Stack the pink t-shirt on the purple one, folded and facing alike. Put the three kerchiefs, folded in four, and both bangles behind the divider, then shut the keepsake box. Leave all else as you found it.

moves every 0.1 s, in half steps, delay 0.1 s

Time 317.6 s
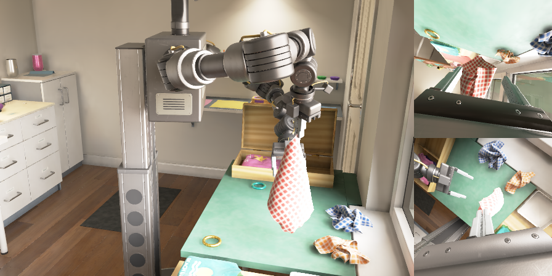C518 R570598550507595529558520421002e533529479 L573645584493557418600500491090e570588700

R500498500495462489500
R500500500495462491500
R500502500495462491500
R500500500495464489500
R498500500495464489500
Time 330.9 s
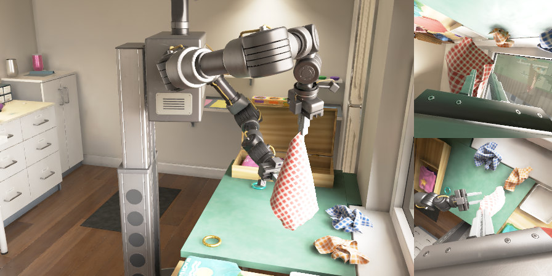C518 R573595550508595529543523413002e533527479 L571649566536524410593500538026e547620691

L498500500
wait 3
L500500500
L502500498
L503502492
L506504487
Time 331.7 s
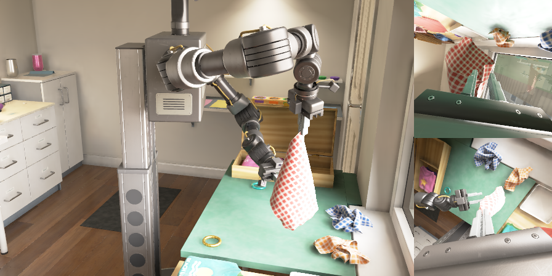C518 R573595550508595529543523413002e533527479 L571649565536524410593500538026e547620690

L506506481
L509506477
L507506479
L506506483
L503504488
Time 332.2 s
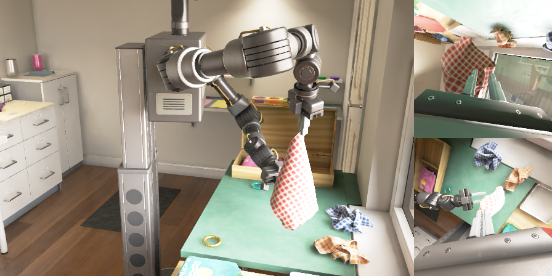C518 R573595550508595529543523413002e533527479 L573650560536524410593500538026e547620685

hold
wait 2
L500500500500500500495
hold
hold
L500500500500500500495
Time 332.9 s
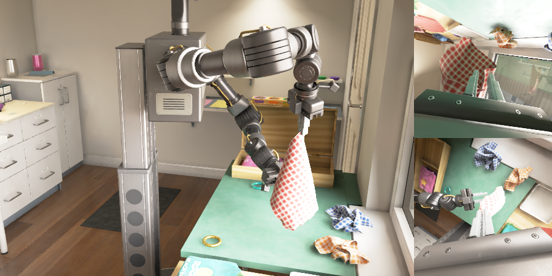C518 R573595550508595529543523413002e533527479 L573651559536524410593500537021e547620684

hold
L500500500500500500495
hold
L500500500500500500497
hold
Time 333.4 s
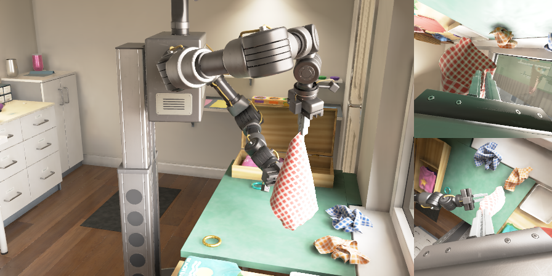C518 R573595550508595529543523413002e533527479 L573651559536524410593500538011e547620684

L500498502500500500497
hold
hold
L500500500
hold
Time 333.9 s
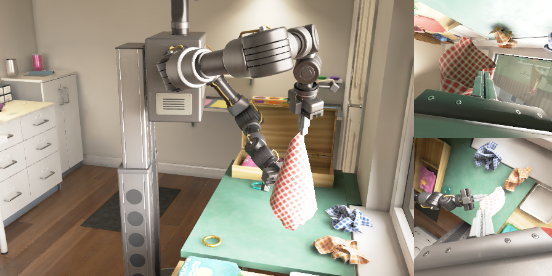C518 R573595550508595529543523413002e533527479 L573650559536524410593500537002e547620684

L500500500500500500505
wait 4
R498500500500498498500 L500498502
R498502500500496498500 L501496506502502500500
R496504496500492496500 L504488515510508501500
R495506491503488492500e483504490 L508482521516514504500
R493510487503482490500 L509474529519518506500
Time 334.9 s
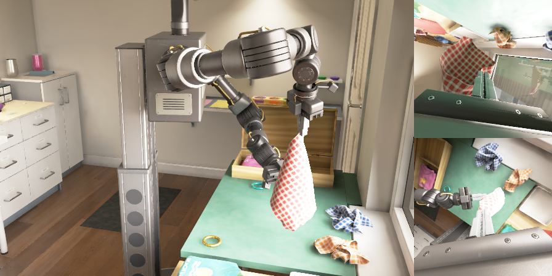C518 R572596549509595530548523415002e531528478 L574648561532530410594499533002e551616687

R492512485503480488500 L508472535523520507500e565424532
R490514485503478488500 L507468539525522507500
R491512487503478488500 L509468539527524507500
R491514491503478488500 L507468543528522505500
R493516495503480488500 L507468547530520504500
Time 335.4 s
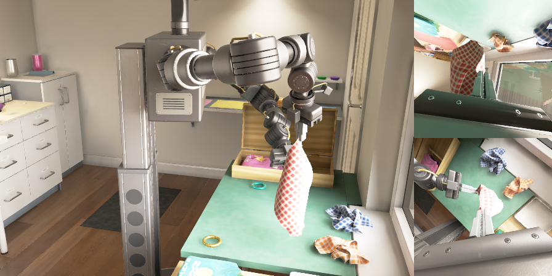C518 R570599546512593535565519427002e524532473 L576641571514550415599499515002e566596694

R492518501505482491500 L502470549530518504500
R493518507505482493500 L504470551530518504500
R491520509505482493500 L504470555532518502500
R493520511507482493500 L503468557532518500500e532402498
R493520511507484493500 L501468557532516500500
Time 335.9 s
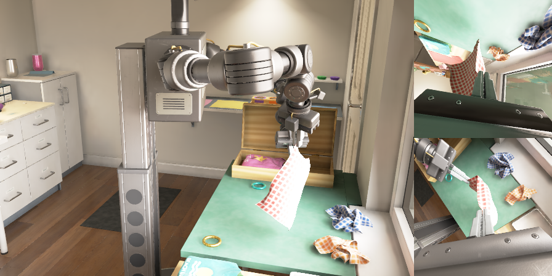C518 R568604547513590542578517439002e521537470 L577633585501571429600498500002e576574695

R492518513507484491500 L502470555532516502500
R492520517505484491500 L501470557530516500500
R495520524505484493500 L505470559528514499500
R498518536505486493500 L507472563526514499500
R501516544507488493500 L508474565524512499500
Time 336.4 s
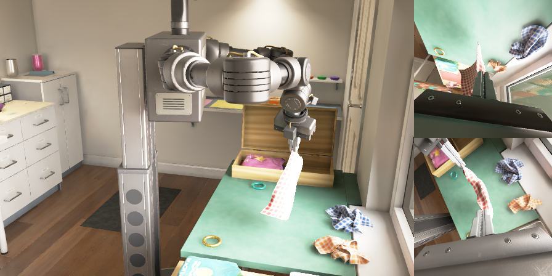C518 R567609551513587547585514450002e521540469 L578626598495585448599499488002e579558695

R500516550507490493500 L508476565523510497500
R502516551507490491500e528508517 L510474568523510497500e499440510
R502516553505490491500 L510474568523510497500e497440510
R500516550505490491500 L510474566523510497500
R501516546505490493500 L507480559521508496500
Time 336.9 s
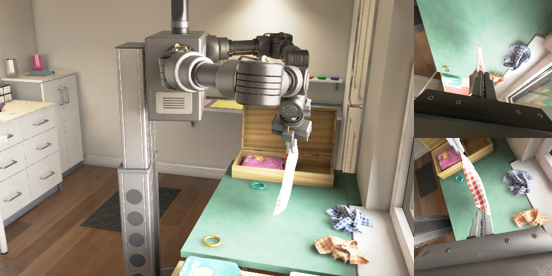C518 R567613564514584553591510459002e528543473 L581620615493594466598499479002e579543698

R502510536505492495500 L509482547517508496500
R501508524502496496500 L504490531510506497500
R501504512 L502494516
L499498506502500500500
L500498502
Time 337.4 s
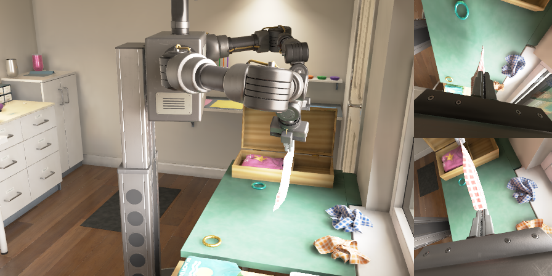C518 R568615571515582555593508463002e533546477 L582617624494597476597499474002e578536699

R500500500500498500500
hold
hold
hold
hold
